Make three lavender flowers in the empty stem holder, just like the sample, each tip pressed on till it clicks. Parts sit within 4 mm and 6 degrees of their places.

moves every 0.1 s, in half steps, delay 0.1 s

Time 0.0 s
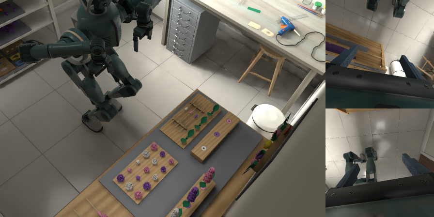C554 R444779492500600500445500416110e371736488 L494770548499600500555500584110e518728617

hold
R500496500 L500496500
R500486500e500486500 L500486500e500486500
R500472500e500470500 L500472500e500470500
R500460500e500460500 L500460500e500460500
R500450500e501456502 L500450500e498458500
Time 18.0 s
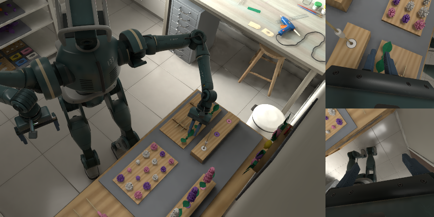C554 R404745391500600500414500448110e336703420 L559819443469582452418502557022e561747537

L481512510512522495500e508490477
L488508507509514498500
L493504504506508500500
hold
L498500500
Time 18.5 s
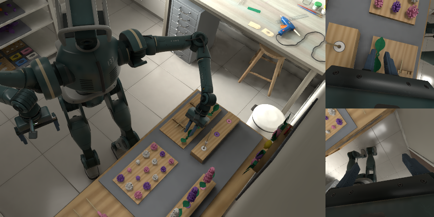C554 R404745391500600500414500448110e336703420 L556821445465586462426499567022e562746533

hold
hold
L500512498
L500524498
L500540498
L498552500
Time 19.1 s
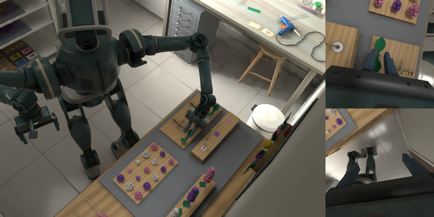C554 R404745391500600500414500448110e336703420 L555825445465586462425499567022e563747531

L498546500
L500530500
L500514500
hold
L500502500
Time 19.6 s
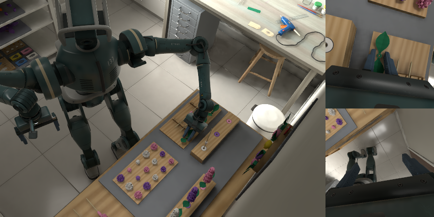C554 R404745391500600500414500448110e336703420 L555833445465586462425499566022e563749529

L500502500500500500488
hold
hold
hold
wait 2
L500492500
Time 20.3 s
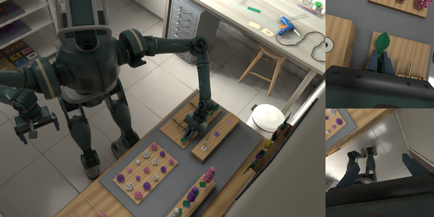C554 R404745391500600500414500448110e336703420 L555833445466586462425499566012e563749529

L500480500
L502458500
L504438499
L509418496
L514406493
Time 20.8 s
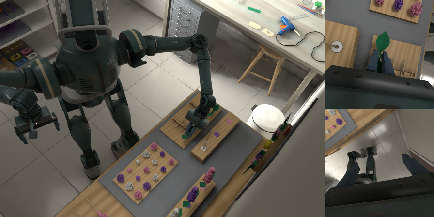C554 R404745391500600500414500448110e336703420 L556823444465586462425499566012e563747532

L515398491
L515398491
L515398491e498472500
L517400492
L518400488
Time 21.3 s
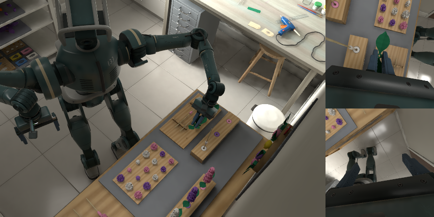C554 R404745391500600500414500448110e336703420 L561792442465586462425500567012e562740535

L520406485
L526422480
L527444476
L522466479
L516482486
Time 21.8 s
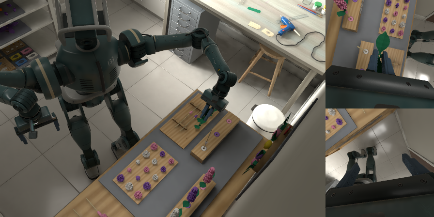C554 R404745391500600500414500448110e336703420 L567774436465586462426499567012e563735527

L508492492
hold
hold
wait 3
L501502502
hold
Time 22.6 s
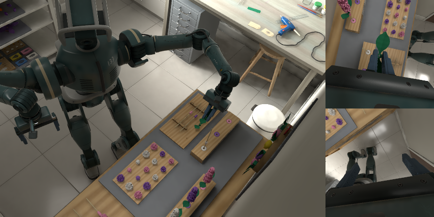C554 R404745391500600500414500448110e336703420 L568773436465586462426499567012e563735526

hold
hold
L504500493
L510500484
L518500470
L527502459500500498500
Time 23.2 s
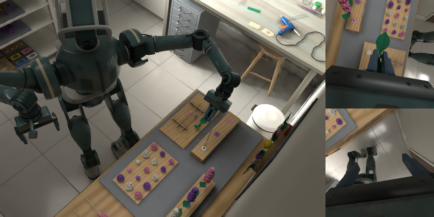C554 R404745391500600500414500448110e336703420 L570773433465586462425499567012e563734522

L527504459
L521508468
L511514482500498500500e499496481
L503522495
L502532500
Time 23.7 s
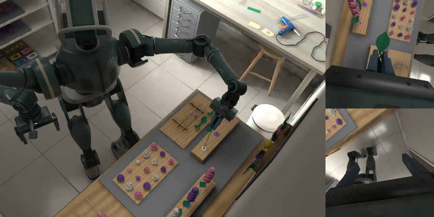C554 R404745391500600500414500448110e336703420 L575776425466586463425499566012e563733513

L501546502
L500562502
L500574500
L500578500
L500580500
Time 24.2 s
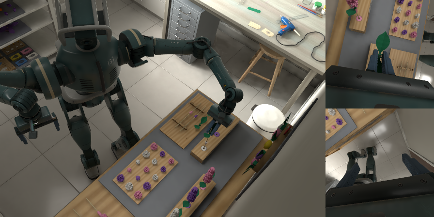C554 R404745391500600500414500448110e336703420 L575791426466586462425499566012e564740514

L500572502
L500560502e501516494
L500540500e499508496
L500526500e501508496
L500512500e500506500
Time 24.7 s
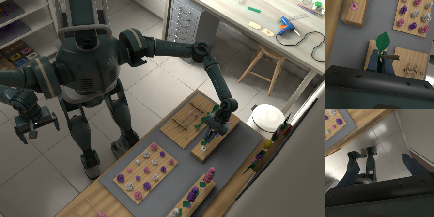C554 R404745391500600500414500448110e336703420 L575807426466586462425500566012e564744513

L500502500500500500511e498496500
L500500500e500498500
hold
hold
hold
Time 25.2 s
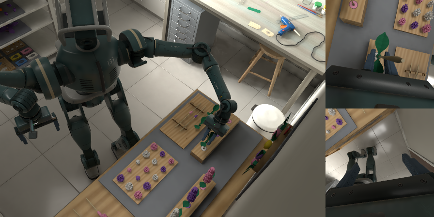C554 R404745391500600500414500448110e336703420 L575808426466586462425500566023e564744513

hold
L503492503
L508480508
L514464516
L514456524
L503460530
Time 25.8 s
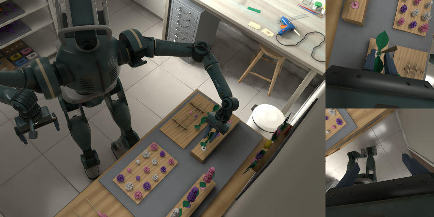C554 R404745391500600500414500448110e336703420 L577803429466586462425500566023e564742516

L485470535500500500523
L461484546
L443498552500498500500
L427508543500494500500
L415516526500486500500
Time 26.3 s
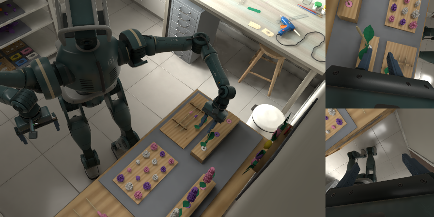C554 R404745391500600500414500448110e336703420 L568798440467586462424500565045e562742533

L411524500500478500500
L411530475500472502500
L412534463498470501500e503494480
L414534457498468500500e509492465
L416532456500466500500e511496447
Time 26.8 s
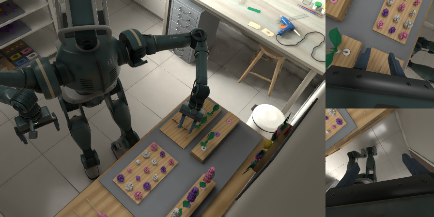C554 R404745391500600500414500448110e336703420 L544805437477586454411501546046e562742533

L416534458500466502500e510498430
L416534456498466501500
L416532456496466501500
L414532457498466501500
L418530458498466501500
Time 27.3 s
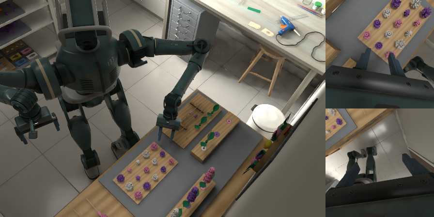C554 R404745391500600500414500448110e336703420 L520814425491586449401500517046e564744509

L429526463498470501500
L441520471498476501500
L460514479498484501500
L476508488498490501500
L491504496e495500486
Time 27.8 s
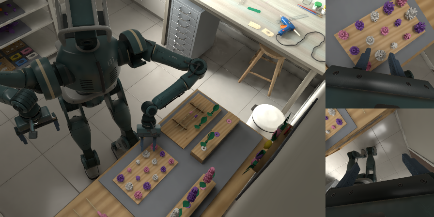C554 R404745391500600500414500448110e336703420 L504820418502585448400500495046e559752490

hold
hold
hold
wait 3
L500500498
hold
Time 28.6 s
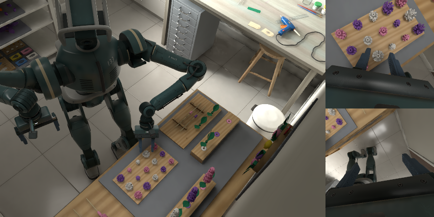C554 R404745391500600500414500448110e336703420 L504820417503585447400499494046e559752490

hold
hold
L500510502
L500524502502502500500
L500540502
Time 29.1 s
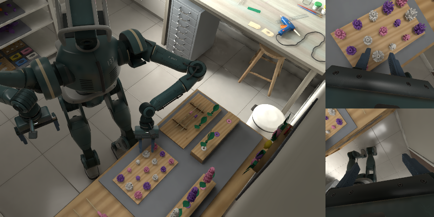C554 R404745391500600500414500448110e336703420 L504823417502585448400499495046e558753490

L500550502
L500544502
L500532502
L500516500
hold
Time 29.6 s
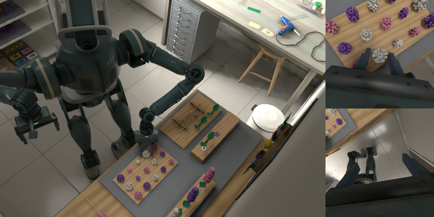C554 R404745391500600500414500448110e336703420 L504833418502586448400499495046e557759489

hold
L500498500500500500486
hold
hold
L500500500500500500496
hold
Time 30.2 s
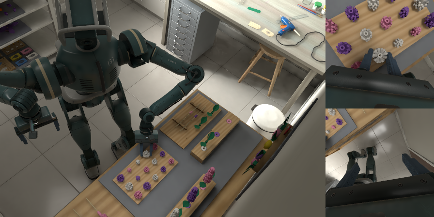C554 R404745391500600500414500448110e336703420 L504832418502585448400499495033e557759489

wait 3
L500490500e501486496
L502476500
L504454501
L514436503
L534424511
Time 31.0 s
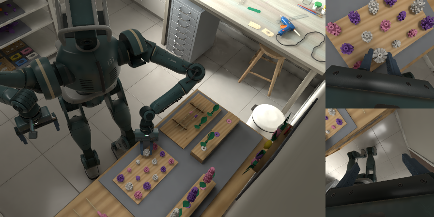C554 R404745391500600500414500448110e336703420 L504825418502585448400499495033e559753491

L555424518e522444561
L571424522
L577428524
L580428525
L580428525500500498500
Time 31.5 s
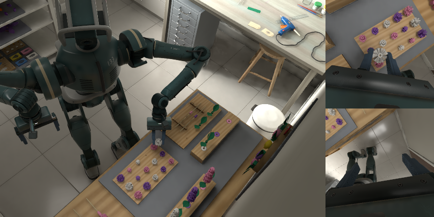C554 R404745391500600500414500448110e336703420 L519806422502585448400499495033e563742508

L580430525
L580430525
L578428524502500500500
L580430525e491488549
L583434523e492490541
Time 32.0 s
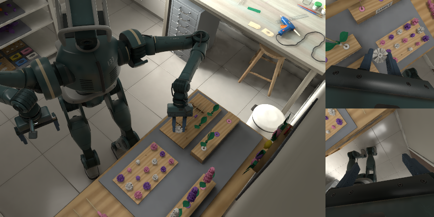C554 R404745391500600500414500448110e336703420 L543785429502585448400499495033e562737531

L583442523e493496529
L578456520
L569468513
L549482509
L530490504
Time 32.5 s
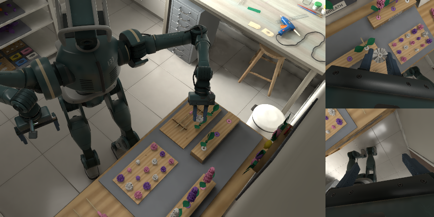C554 R404745391500600500414500448110e336703420 L564772434502585448400499495033e561737536

L514496502
hold
L500502500
hold
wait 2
L508500492
